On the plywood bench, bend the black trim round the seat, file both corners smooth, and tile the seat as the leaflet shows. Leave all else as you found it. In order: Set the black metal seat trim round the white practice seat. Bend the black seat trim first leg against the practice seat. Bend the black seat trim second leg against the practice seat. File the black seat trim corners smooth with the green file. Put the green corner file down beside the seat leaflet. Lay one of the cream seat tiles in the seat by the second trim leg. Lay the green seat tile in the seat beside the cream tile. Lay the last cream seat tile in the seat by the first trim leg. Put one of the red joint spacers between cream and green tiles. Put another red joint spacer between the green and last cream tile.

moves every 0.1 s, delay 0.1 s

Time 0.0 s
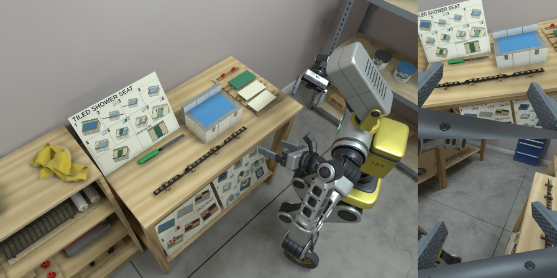C553 R602740480455531416413465534110e672775549 L552712401434537566575540552110e573755333

hold
R500498500 L500498500
R500491500e500491500 L500491500e500491500
R500483500e501483500 L500483500e500483501
R500477500e499477500 L500477500e500477500
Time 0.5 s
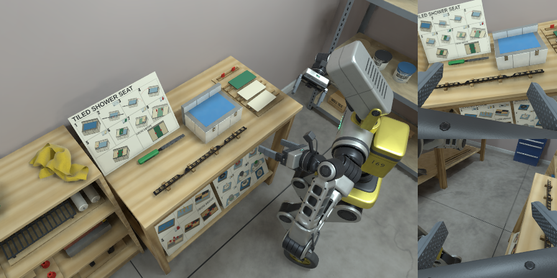C553 R602736480455531416413465534110e671771549 L552708401434537566575540552110e574751333

R500473500e496475502 L500473500e501472497
R500474500e497476502 L500474500e501473497
R500478500e500478501 L500478500e500478499
R500481500e501481499 L500481500e500481501
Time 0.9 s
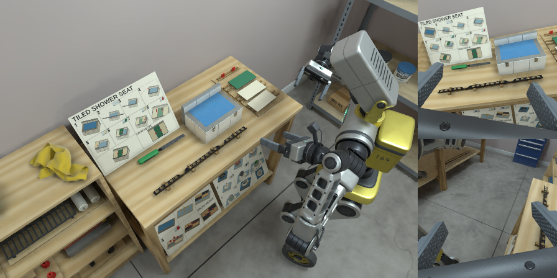C553 R602725480455531416413466534110e670761550 L552697401434537566575540552110e574740332

R500480500e501480499 L500480500e500480501
R500482500e503481498 L500482500e499483503
R500489500e505486497 L500489500e499491504
L500496500
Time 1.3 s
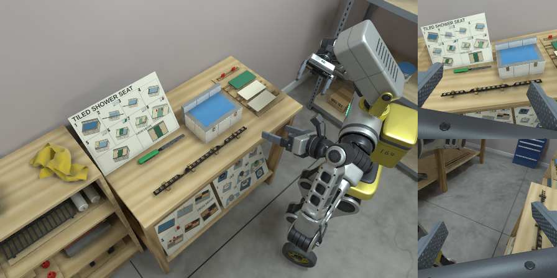C553 R602718480455531416413465534110e672753549 L552690401434537566575540552110e574733333

hold
hold
hold
hold
hold
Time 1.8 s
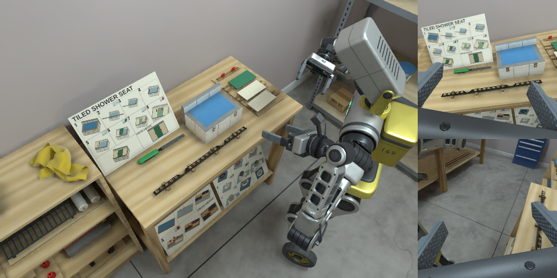C553 R602718480455531416413465534110e672753549 L552690401434537566575540552110e574733333

R499500500500500499500
R497500501501500498500
R495501501502501496500
R492503502502501495500
R490504502503501493500
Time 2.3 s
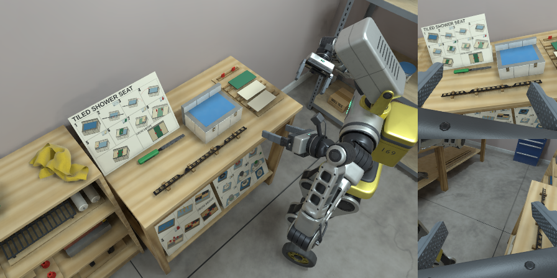C553 R601719480456534417412468534110e669751550 L552690401434537566575540552110e574733333

R488504503504502492500e488484509
R486505505505503491500e488480511
R485506508505505489500e487478510
R483506510506506488500e487476510
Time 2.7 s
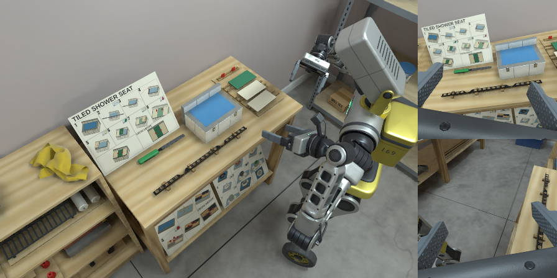C553 R595721482458545421409477535110e663743554 L552690401434537566575541552110e574733333

R482506513507508488500e487473509
R482507516508510488500e489471509
R481507519509511487500e490469509
R481506523509513488500e492468507
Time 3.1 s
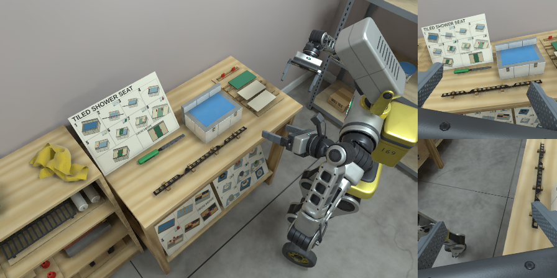C553 R588724488458560432411490545110e658731558 L552690401434537566575540552110e574733333

R482504527509515489500e496468506
R484503530509516489500e497470505
R486501532508517490500e498469503
R488499533508518492500e503470503
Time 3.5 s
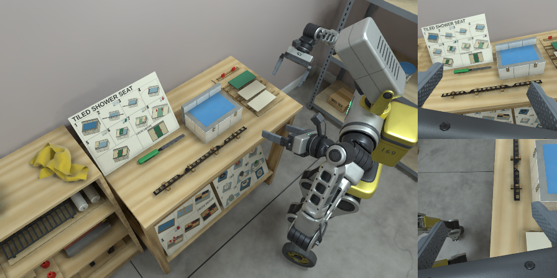C553 R580726499457575450422497562110e657718560 L552690401434537566575541552110e574733333

R490497533507518493500e503473502
R492496532506517494500e503477500
R494496530506515495500e504479500
R496495528505513496500e505483500
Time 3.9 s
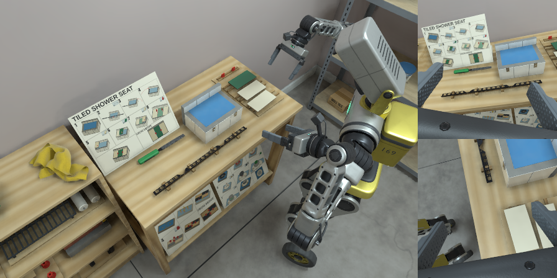C553 R576724513455584469440497580110e658708560 L552690401434537566575541552110e574733333

R498495523504512497500e506486500
R499496518503509498500e503488499
R499497513502506499500e504493500
R499498507501504500500
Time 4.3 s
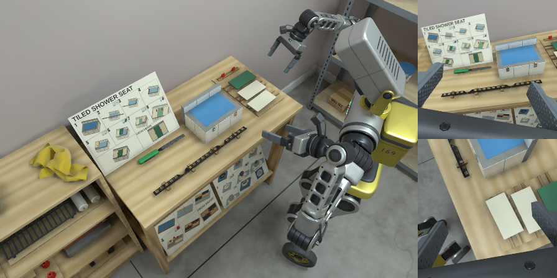C553 R575722522455587481453495588110e660703560 L552690401434537566575540552110e574733333

hold
R500500500
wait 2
B500500501
B500500506
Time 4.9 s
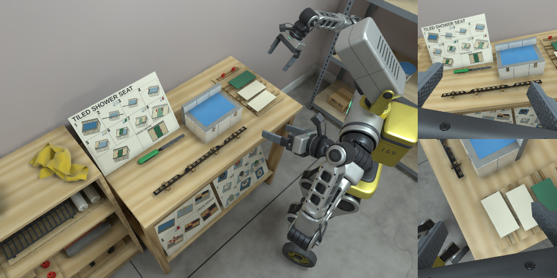C553 R574722523454587482455494589110e660703560 L552690401434537566575540552110e574733333

B500500514
B500500524
B500500534
R499500499 L500500499 B500500543
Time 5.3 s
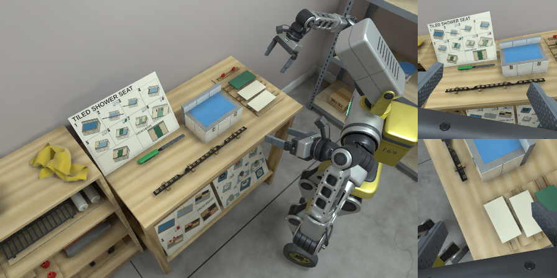C553 R569722518455587479449494586110e652703560 L554690394430537561571540557110e580733328

B500500552
B500500559
B500500566
B500500571
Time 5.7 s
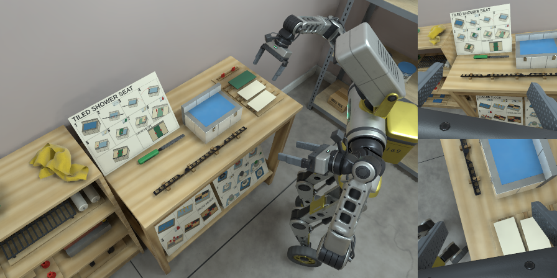C553 R555722501459587472435494576110e629703558 L562690377421537549561540568110e599733316

L501500499 B500500576
R500500499 B500500579
R500500499500499500500 B500500581
B500500582
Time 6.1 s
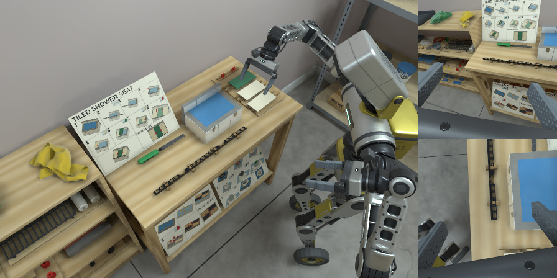C553 R542722476467587463419494559110e601703548 L578690357412537529543540581110e627733307

B500500583
B500500581
B500500578
B500500574
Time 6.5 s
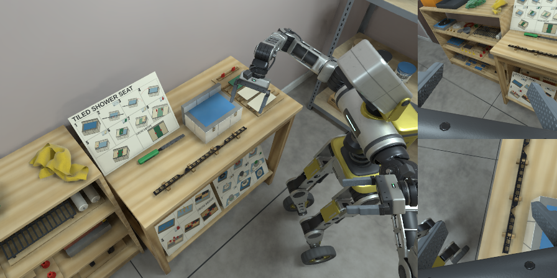C553 R534722448477587457407494537110e575703532 L598690341407537507523540589110e658733304

B500500569
B500500563
L499500500 B500500557
R500500501 B500500549
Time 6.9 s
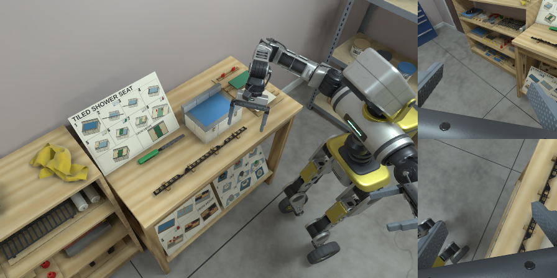C553 R533722424486587453402494519110e557703514 L616690331408537489505540591110e683733306

B500500540
R500500501500501500500 B500500531
L499500501 B500500521
B500500511
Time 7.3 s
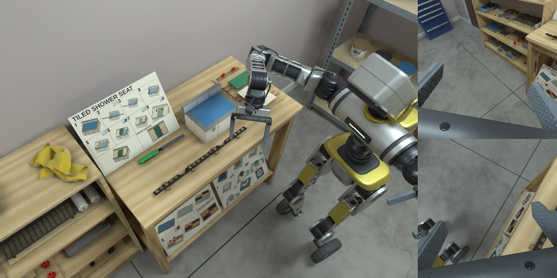C553 R535722412490587452401494510110e549703505 L626690328409537480496540591110e695733310

R500500501
hold
hold
hold
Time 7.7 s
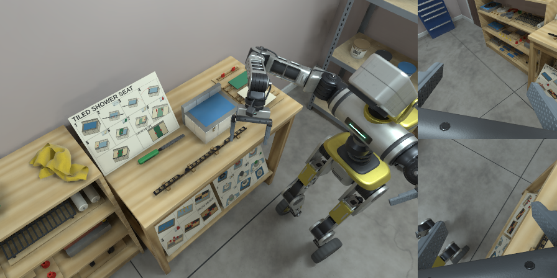C553 R535722412490587452401494509110e549703504 L627690328409537480496540591110e696733310

hold
B505500500
B514500500
B526500500
B536500501
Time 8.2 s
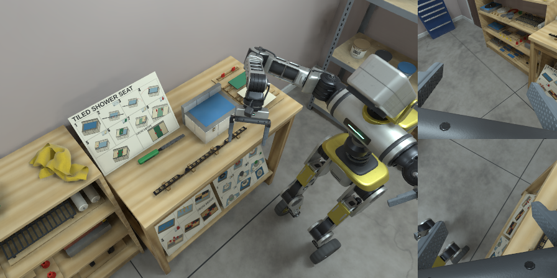C553 R531722410490587452401494510110e545703502 L622690326409536479496541591110e691733307

B544500501
B552500501
B558500500
B564500500
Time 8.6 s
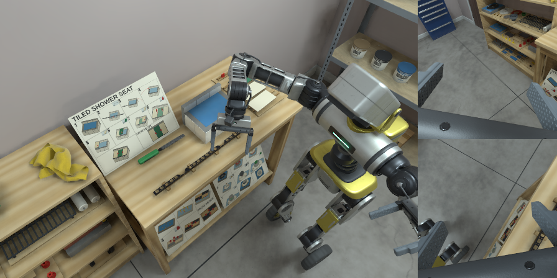C553 R512722398490587452401494509110e526703491 L604690315409537479495541591110e673733296

B567500501
B569500501
B569500501
B567500501
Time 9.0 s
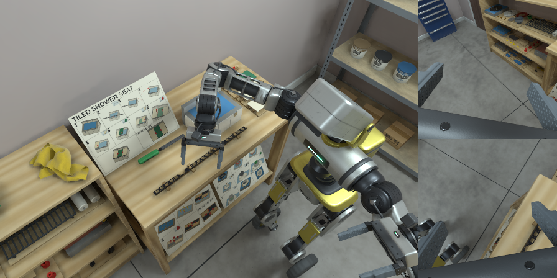C553 R486722383491587452401494509110e500703475 L578690300409537479495540591110e648733282

B564500501
B560500500
B554500500
B546500500
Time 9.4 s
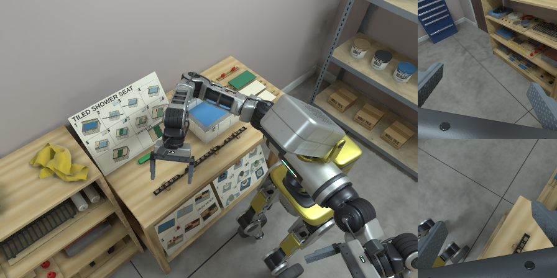C553 R464722370491587452401495509110e478703462 L556690286409537479495540591110e625733269

B537500501
B528500501
B518500500
B508500499
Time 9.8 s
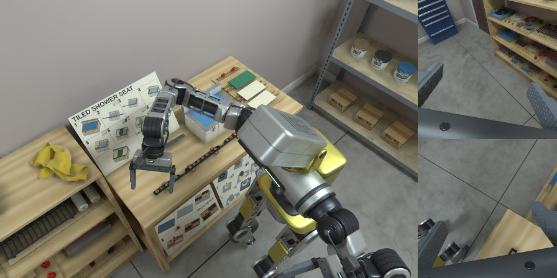C553 R453722363491587452401495509110e467703455 L545690280409537479495540591110e614733262

B502500495
B500500486
B500500473
L498500500 B500500462
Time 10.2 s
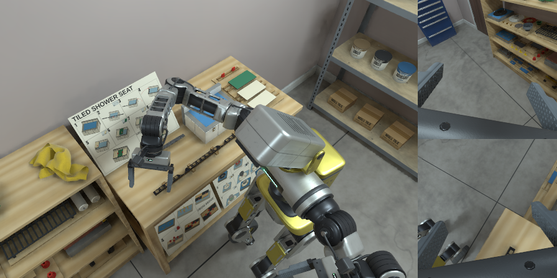C553 R452722368489587452401494513110e469703460 L541690281409537483499540591110e609733260

R500500501 B500500452
R500500502 B500500443
B500500435
L499500501 B501500428
